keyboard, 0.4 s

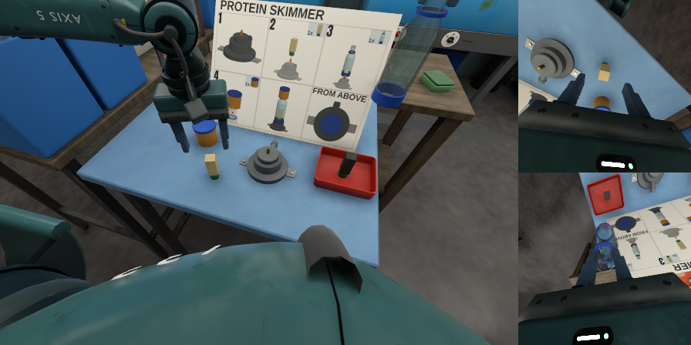R 266 86 404, -1 100 0, -94 0 34, 29. L -107 303 316, 1 100 0, -99 1 -11, 68. Base. Head 14 51. Camera 1171, 0 78 62, 100 0 0

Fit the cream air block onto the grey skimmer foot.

R> x12 L> a1 f7
